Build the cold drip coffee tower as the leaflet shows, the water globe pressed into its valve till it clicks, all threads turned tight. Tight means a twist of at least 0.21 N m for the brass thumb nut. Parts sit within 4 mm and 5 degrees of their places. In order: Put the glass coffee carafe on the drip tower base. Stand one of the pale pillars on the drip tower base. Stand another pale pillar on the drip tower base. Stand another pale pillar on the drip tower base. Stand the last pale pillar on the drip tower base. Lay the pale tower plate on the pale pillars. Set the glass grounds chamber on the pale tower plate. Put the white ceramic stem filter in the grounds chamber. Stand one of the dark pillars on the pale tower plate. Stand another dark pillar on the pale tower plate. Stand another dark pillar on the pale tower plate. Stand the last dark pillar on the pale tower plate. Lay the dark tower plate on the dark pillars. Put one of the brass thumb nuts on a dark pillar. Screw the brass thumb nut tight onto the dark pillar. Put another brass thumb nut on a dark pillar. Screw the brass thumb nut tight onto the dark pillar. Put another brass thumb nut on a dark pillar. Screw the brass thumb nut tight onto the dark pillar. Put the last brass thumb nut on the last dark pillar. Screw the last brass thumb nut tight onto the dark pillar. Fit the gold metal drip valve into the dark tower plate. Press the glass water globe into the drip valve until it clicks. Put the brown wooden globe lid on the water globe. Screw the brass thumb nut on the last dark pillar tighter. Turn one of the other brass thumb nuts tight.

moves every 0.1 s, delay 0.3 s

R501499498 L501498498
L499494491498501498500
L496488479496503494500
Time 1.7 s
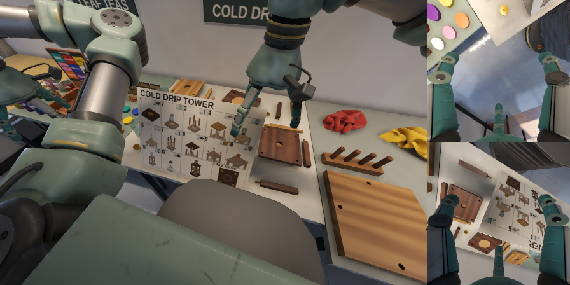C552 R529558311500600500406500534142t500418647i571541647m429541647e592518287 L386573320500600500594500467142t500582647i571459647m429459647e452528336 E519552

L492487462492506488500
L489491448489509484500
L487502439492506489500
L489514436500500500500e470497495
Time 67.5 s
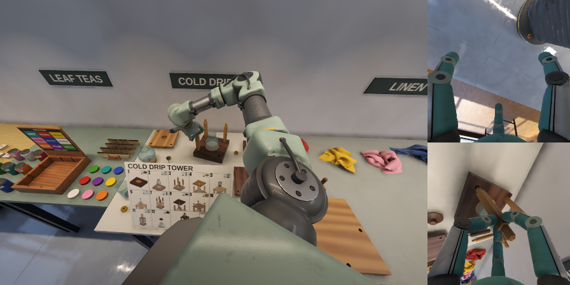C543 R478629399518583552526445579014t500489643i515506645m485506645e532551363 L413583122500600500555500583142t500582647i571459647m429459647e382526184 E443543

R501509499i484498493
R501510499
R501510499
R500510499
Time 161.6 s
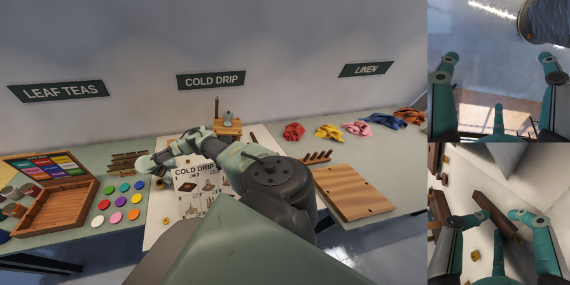C543 R468671350567573512428568486038t500473647i524513646m476513646e490594346 L413583122500600500555500583142t500582647i571459647m429459647e382526184 E443543

Rt500503499i496498499m504499499
Rt500506497i491495496m509496496
Rt500510495i486493493m513493493
Rt500512495i484491492m516491492
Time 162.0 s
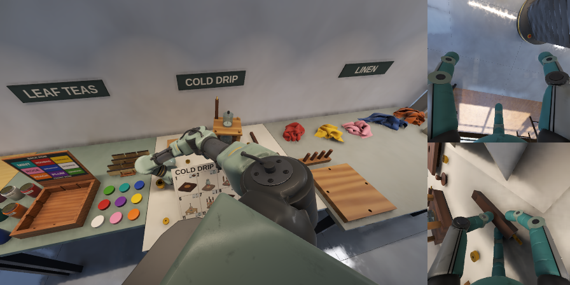C543 R468671350567573512428568486022t500483647i518510647m483510647e491594346 L413583122500600500555500583142t500582647i571459647m429459647e382526184 E443543

Rt500509496
Rt500506497i485493492m516493492
Ri484494492m516494492
Ri484495492m516495492
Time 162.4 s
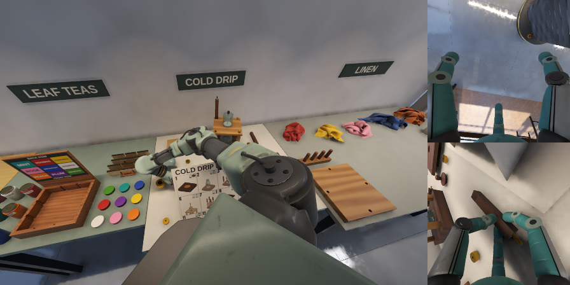C543 R468671350567573512428568486015t500488644i515507646m484507646e491594346 L413583122500600500555500583142t500582647i571459647m429459647e382526184 E443543

hold
hold
hold
Ri483496492m517496492
R501500501
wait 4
R501497501
R502493501t500504498i482497491m518496491
R502486501m518497491
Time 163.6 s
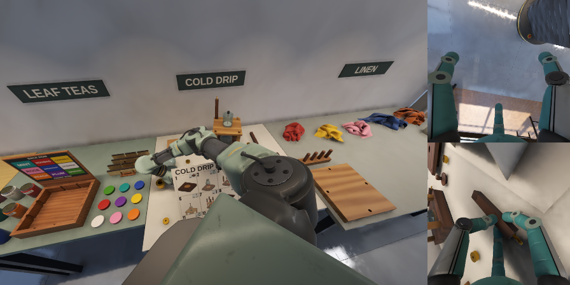C543 R468671350567573512428568486014t500489644i515507646m485507646e490594346 L413583122500600500555500583142t500582647i571459647m429459647e382526184 E443543

R502480500t500503499i483497492
R501473499t500502500m518497492
R503467501501501500500t500501500
R512458512503502502500i482497492
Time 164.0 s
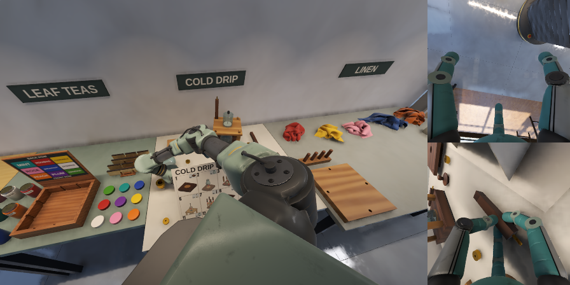C543 R468669350567573512428568486013t500490643i515507646m485507646e491593346 L413583122500600500555500583142t500582647i571459647m429459647e382526183 E443543

R523450525506505504500m518497491
R532445535510508506500
R538444539513511508500t500499500i482497491e550456527
R539444540515513509500i482498491m518498491e553460522
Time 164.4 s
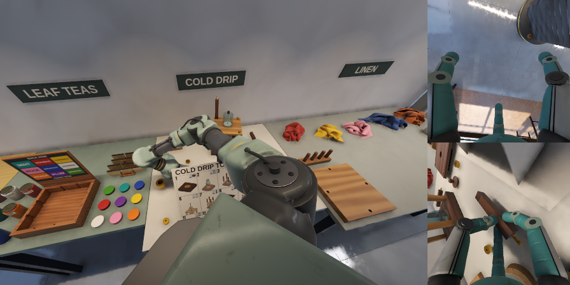C543 R470658352566574513427568489013t500490644i515507646m485507646e493585351 L413583122500600500555500583142t500582647i571459647m429459647e382526184 E443543

R540446541517514510500e557463517
R540446541517515511500
R540447542518515512500
R541449543518516513500i481498491m519498491
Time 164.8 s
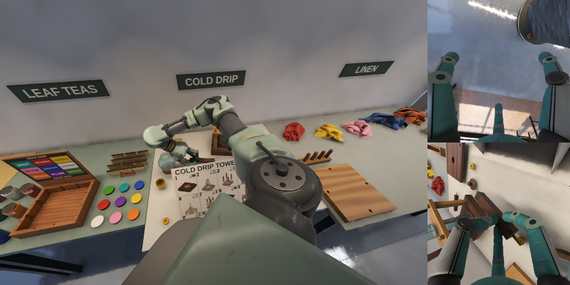C543 R481640364561577516421561507014t500490644i515507646m485507646e508570360 L413583122500600500555500583142t500582647i571459647m429459647e382526183 E443543

R542449544518517514500
R542450544517518515500t500499501
R543451545517519516500
R543453545517520517500
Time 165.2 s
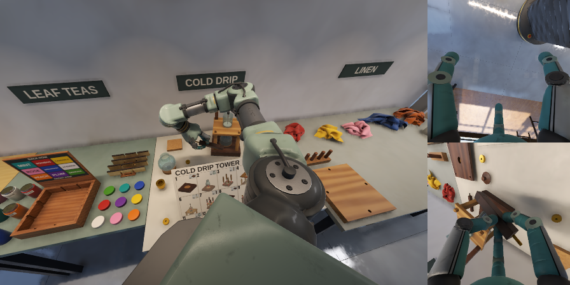C543 R493625379553582523417545532014t500489644i515507646m485508646e528560363 L413584122500600500555500583142t500582647i571459647m429459647e382526183 E443543

R544454546518521518500
R544455547517522519500t500501500
R545456548517523520500
R546459549517524522500
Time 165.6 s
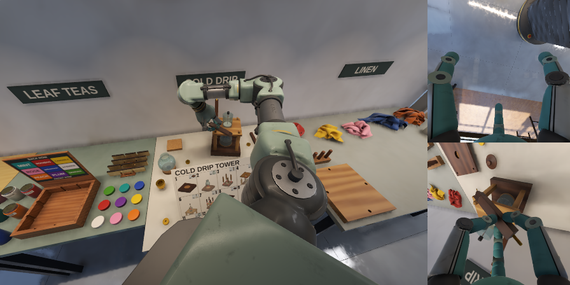C543 R506609394543586528420522556014t500488645i515507646m485508646e547554361 L413584122500600500555500583142t500582647i571459647m429459647e382526183 E443543

R547462550517526524500
R548467552516528527500
R547474553516530529500
R545488551514531531500
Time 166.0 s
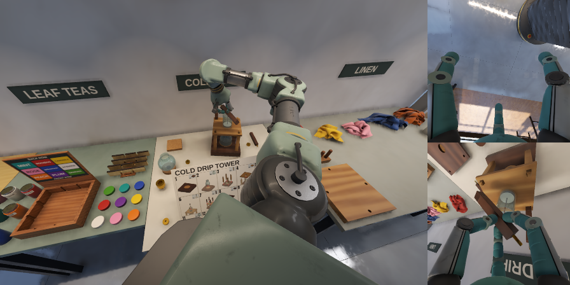C543 R520596410531589535436492577014t500489645i515508646m485508646e562553357 L413584122500600500555500583142t500582647i571459647m429459647e381527183 E443543

R540502547513531532500
R530518537510527528500e516509491
R520527525508521522500
R510523513505513514500
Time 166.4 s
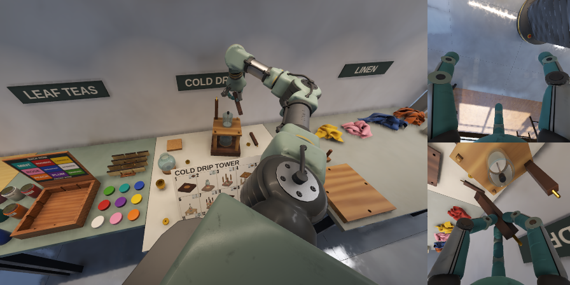C543 R534589427514590541473463589014t500489645i515508646m485508646e571553353 L412584122500600500555500583142t500582647i571459647m429459647e381527183 E443543

hold
hold
R500500498
hold
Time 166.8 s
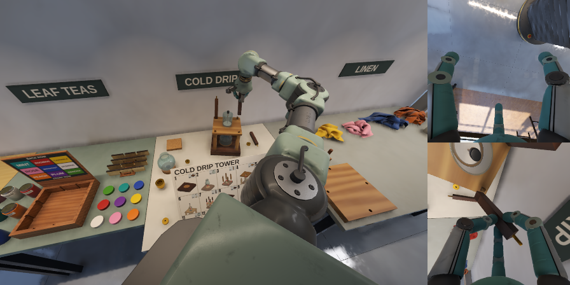C543 R540596436503588546503453588014t500489645i515508646m485508646e576555350 L412582122500600500555500583142t500582647i571459647m429459647e381526183 E443543

hold
R500501498504500500500t500499500
R500504497507501500500
R500506496510501499500
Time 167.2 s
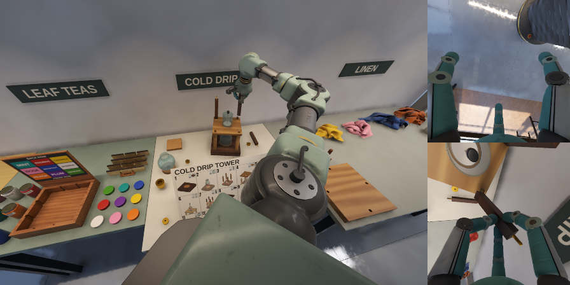C543 R541596436502588547505453588014t500489645i515508646m485508646e576555349 L412582122500600500555500583142t500582647i571459647m429459647e382526184 E443543

R500507495511500499500
R499507495511500500500
R499507495511500500500t500501500
R499507495511500500500
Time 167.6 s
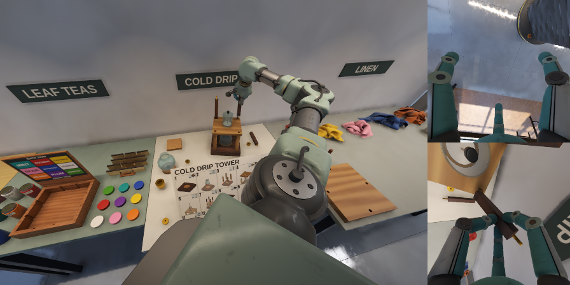C543 R541598436503584553505446584015t500488645i515508646m485508646e579556348 L412582122500600500555500583142t500582647i571459647m429459647e382526184 E443543

R499506495510500500500
R500504496507499500500e506504494
R500502497505499500500e503504497
hold
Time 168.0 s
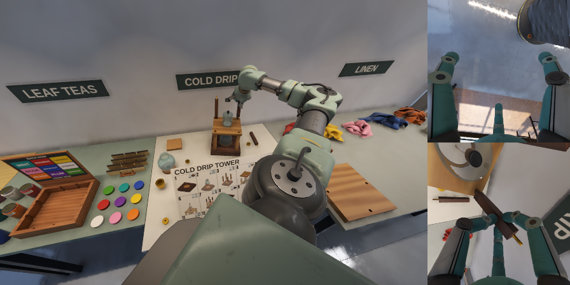C543 R540601435504577564505436577014t500488645i515508646m485508646e583556344 L412582122500600500555500583142t500582647i571459647m429459647e381526184 E443543

hold
hold
hold
hold
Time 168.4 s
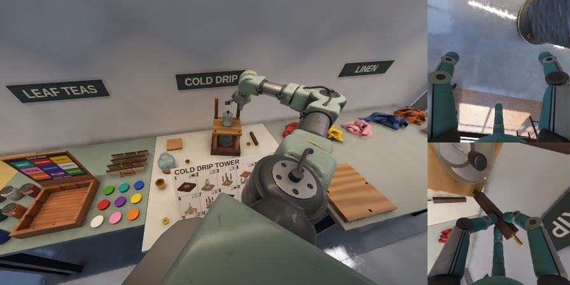C543 R540602435503574568504432573014t500488645i515508646m485508646e586558343 L412582122500600500555500583142t500582647i571459647m429459647e381526184 E443543

hold
R500497497
hold
hold
R500497498
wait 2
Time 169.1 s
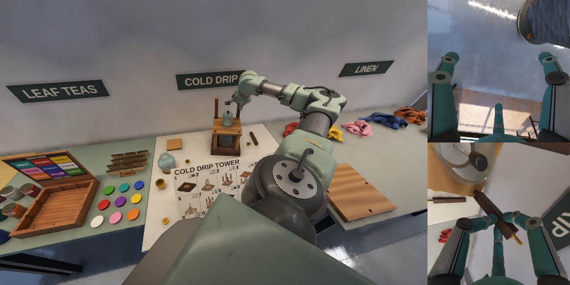C543 R540602435503573568504432573014t500488645i515508646m485508646e586558343 L412582122500600500555500583142t500582647i571459647m429459647e381526184 E443543

hold
R500499499501500500500
R501500499
R501502499
R501503499501500500500
R501505499
R501506499
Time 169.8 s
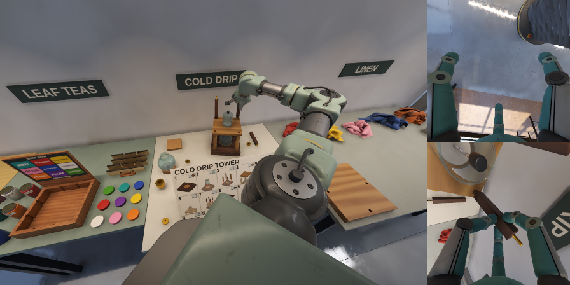C543 R540602435503573568504432573014t500488645i515508646m485508646e586558343 L412582122500600500555500583142t500582647i571459647m429459647e381526184 E443543

R501507499
R500507498
R500506498
R500504498
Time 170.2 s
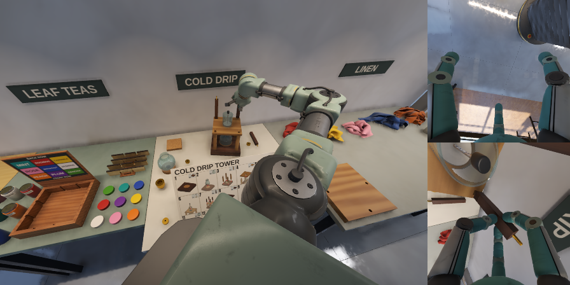C543 R540604435503573569504431572014t500488645i515508646m485508646e586558342 L412582122500600500555500583142t500582647i571459647m429459647e381526184 E443543

hold
hold
hold
hold
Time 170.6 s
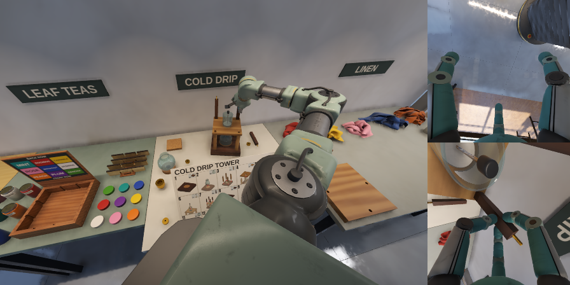C543 R540606435503573569504431572014t500488645i515508646m485508646e586558342 L412582122500600500555500583142t500582647i571459647m429459647e381526184 E443543

Ri487496494m513496494
Ri495499498m505499498
Rt500499500i501500500m499500500
Rt500497500i502501500m498501500
Rt500496500i502502500m498502500
Rt500495500i503502500m497502500
Rt500489501i507505500m493505500
Rt500489501i506504500m494504500
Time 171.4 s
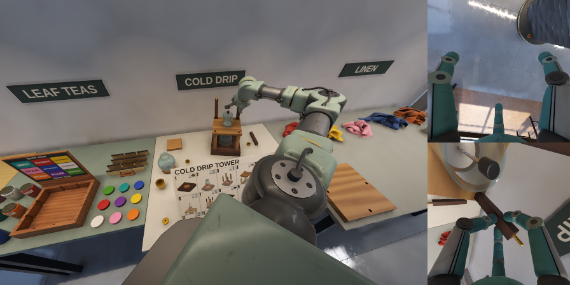C543 R540607435503573569504431572018t500488645i517509646m483509646e586558343 L412582122500600500555500583142t500582647i571459647m429459647e381526184 E443543

Ri504503500m497503500
Rt500496501
hold
R500495497
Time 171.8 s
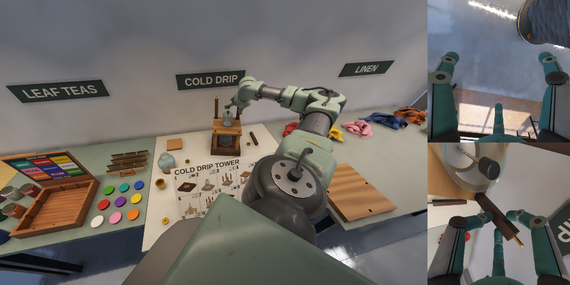C543 R540607435503573569504431572033t500477646i522512646m477513646e586558342 L412582122500600500555500583142t500582647i571459647m429459647e381526184 E443543

R500491494
R500485490
R500480487
R500473483
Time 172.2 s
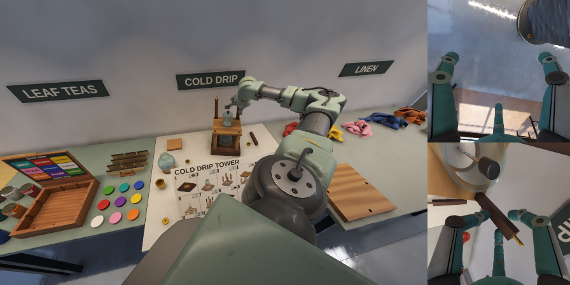C543 R540607435503573569504431572038t500473647i523513646m477514646e586558342 L412582122500600500555500583142t500582647i571459647m429459647e381526184 E443543

R501467478500499498500
R505456471499493490500e510501491
R510449466498486481500e510501491
R510457466498477471500e509500492
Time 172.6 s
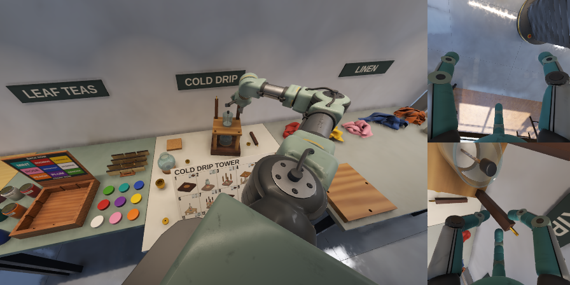C543 R540602431503573569504431572038t500473647i523513646m477514646e588557341 L412582122500600500555500583142t500582647i571459647m429459647e381526184 E443543

R506472470499470464500e507499493
R500492477500465460500e506499494
R495508484501463459500e505499495
R490522490501462459500e503499497
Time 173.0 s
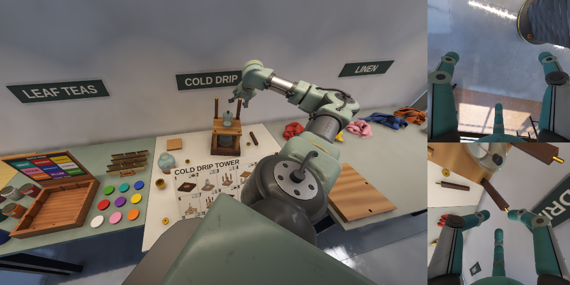C543 R542588422507573568484433573038t500473647i523513646m477514646e592558337 L412582122500600500555500583142t500582647i571459647m429459647e381526184 E443543

R488531494501463461500
R487533497501466465500
R488530499501472471500
R492520499501481481500
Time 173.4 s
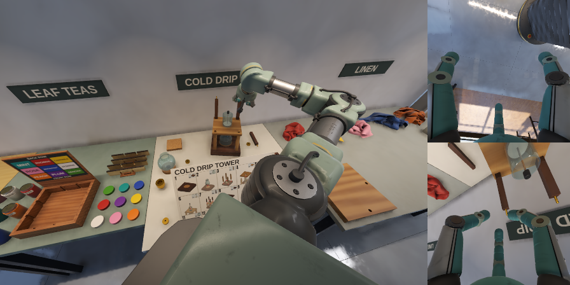C543 R541588416510568572431453555038t500473647i523513646m477514646e593557336 L412583122500600500555500583142t500582647i571459647m429459647e381526184 E443543

R496510499
hold
hold
hold
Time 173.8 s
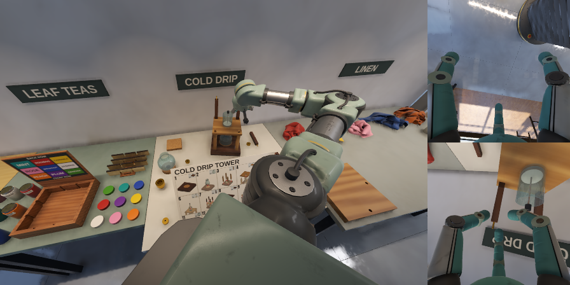C543 R537598416509564576405482526038t500473647i523513646m477514646e593556336 L412582122500600500555500583142t500582647i571459647m429459647e381526184 E443543

hold
B494498500
B483494500
B471489500
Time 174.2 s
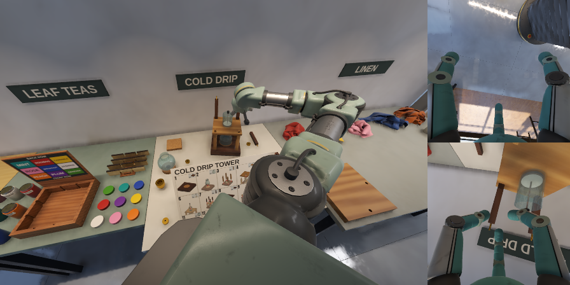C543 R537599416508564577404484523038t500473647i523513646m477514646e593556336 L412582122500600500555500583142t500582647i571459647m429459647e381526184 E443543

B461484500
B452481500
B446479500
B442477500
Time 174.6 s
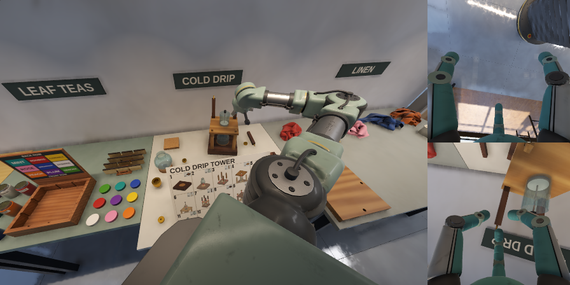C543 R538598415509564577404485523038t500473647i523513646m477514646e594556335 L414583121501600500555500583142t500582647i571459647m429459647e382525183 E443543

B440476500
B441477501
B445479501
B451481500
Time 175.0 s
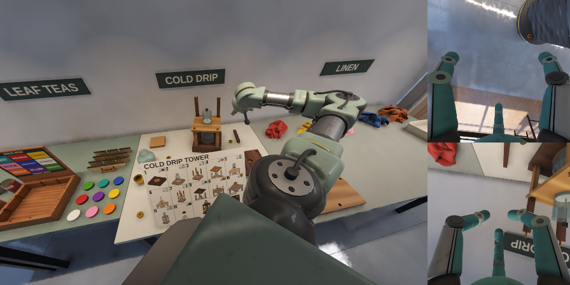C543 R537599416508564577404484523038t500473647i523513646m477514646e590556336 L413582122500600500555500583142t500582647i571459647m429459647e378525184 E443543

B458484499
B468487500
B479492500
B491496500
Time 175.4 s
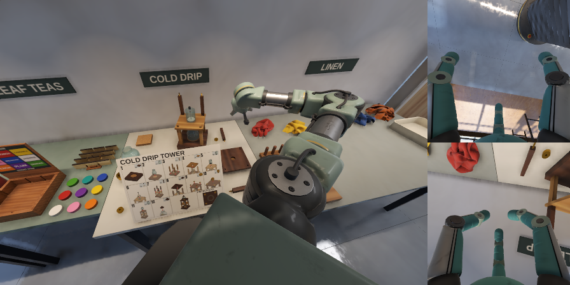C543 R536599416508564577404484523038t500473647i523513646m477514646e589556337 L412582122500600500555500583142t500582647i571459647m429459647e378526185 E443543

hold
hold
hold
hold
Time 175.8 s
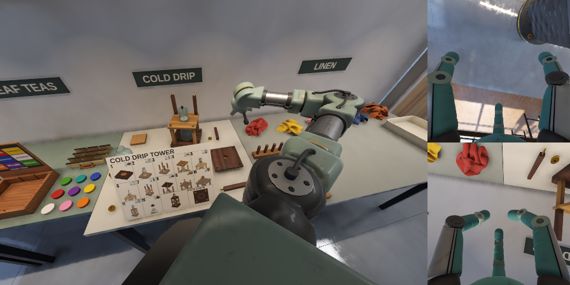C543 R536599416508564577404484523038t500473647i523513646m477514646e591556337 L411582122500600500555500583142t500582647i571459647m429459647e379526184 E443543

hold
hold
hold
hold
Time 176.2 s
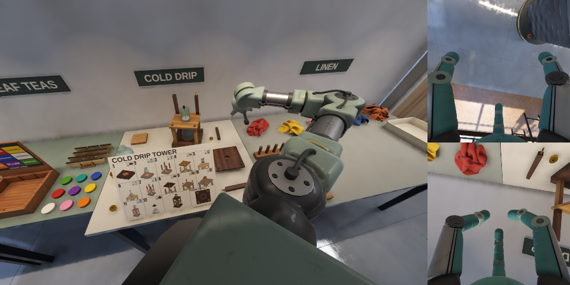C543 R537599416508564576404484523038t500473647i523513646m477514646e594556336 L413582122500600500555500583142t500582647i571459647m429459647e382526184 E443543

hold
hold
hold
hold
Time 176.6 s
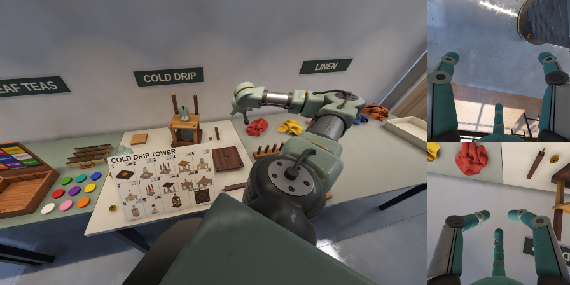C543 R536599416508564577404484523038t500473647i523513646m477514646e593556336 L412582122500600500555500583142t500582647i571459647m429459647e381526184 E443543

R494506505500496496500
R486515512499491491500
R480527518498481481500
R478536520498473473500
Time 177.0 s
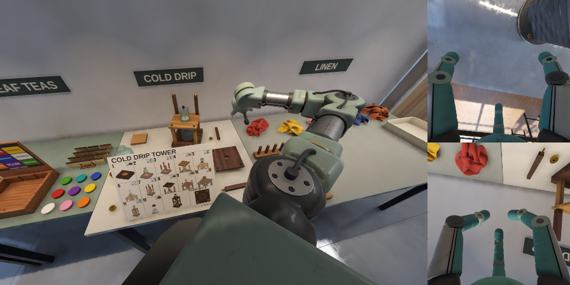C543 R537599416508564577404484523038t500473647i523513646m477514646e593556336 L412582122500600500555500583142t500582647i571459647m429459647e381526184 E443543

R478542520498467468500
R479545519498465466500
R480547518499464465500
R481548517499464465500
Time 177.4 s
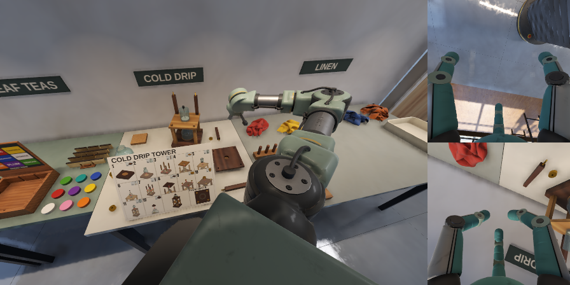C543 R530608422505564577400506502038t500473647i523513646m477514646e588556341 L412582122500600500555500583142t500582647i571459647m429459647e382526184 E443543

R481550517500464465500
R481551517501464464500
R481552517502464464500
R481553517502464464500
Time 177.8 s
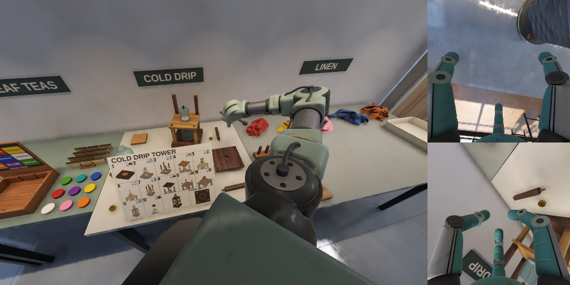C543 R524624428500564576417542464038t500473647i523513646m477514646e579557348 L412582122500600500555500583142t500582647i571459647m429459647e381526184 E443543

R481556516503464465500e456522518
R482556516503465466500e452525517
R484552514503470471500e452524514
R487543511503477478500e458523510
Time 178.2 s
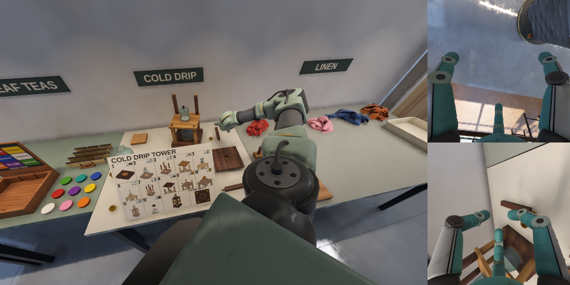C543 R517641435495564576460569439038t500473647i523513646m477514646e568562354 L412582122500600500555500583142t500582647i571459647m429459647e382526184 E443543

R492528506502486487500e471517506
R496514502e485511502
hold
R500499499500500499500
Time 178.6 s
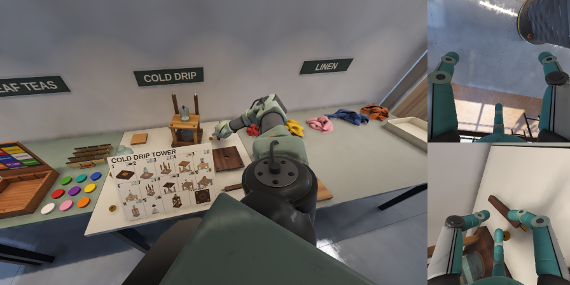C543 R512659439490564576503576436038t500473647i523513646m477514646e554569359 L413582122500600500555500583142t500582647i571459647m429459647e382526183 E443543

hold
hold
hold
hold
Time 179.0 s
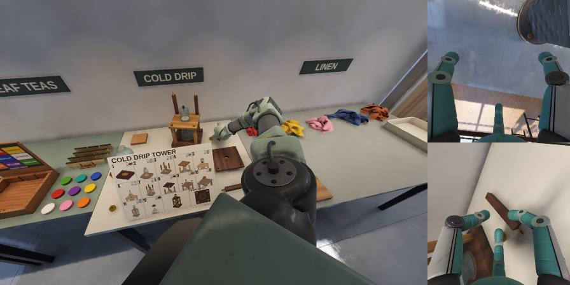C543 R511661440490564576508576436038t500473647i523513646m477514646e550572359 L413582122500600500555500583142t500582647i571459647m429459647e382526183 E443543

R501498499
hold
hold
R501498500
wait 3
R500509498
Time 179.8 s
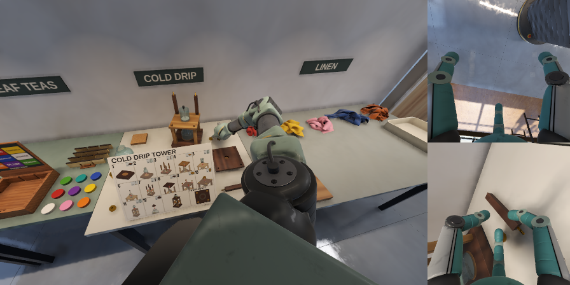C543 R511661440490565576508576436038t500473647i523513646m477514646e550572359 L413582122500600500555500583142t500582647i571459647m429459647e382526184 E443543

R499518498
R499519498
R499513499
R500509499
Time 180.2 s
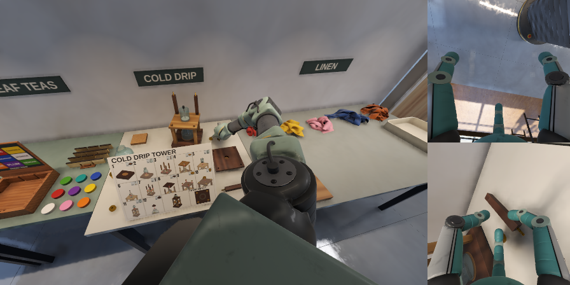C543 R511662440490565576508576436038t500473647i523513646m477514646e550572359 L413582122500600500555500583142t500582647i571459647m429459647e382526184 E443543

R500509498
R501508499
R501507499
hold
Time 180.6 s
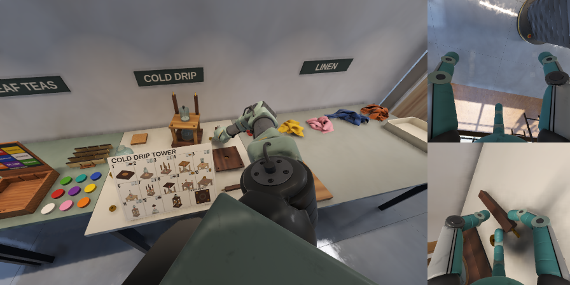C543 R511668440490565576508576436038t500473647i523513646m477514646e546576359 L413582122500600500555500583142t500582647i571459647m429459647e382526183 E443543

hold
hold
Rt500504500i497499500m503499500
Rt500512500i490495500m510495500
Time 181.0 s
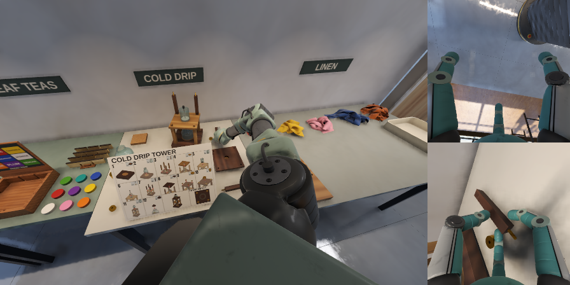C543 R511670440490564576508576436037t500473647i523513646m477513646e545579359 L413582122500600500555500583142t500582647i571459647m429459647e382526184 E443543

hold
Rt500505500i492495500m506497500
Rt500501500i499500500m500499500
Rt500503498i496498497m505497497
Rt500507496i490495494m510495494
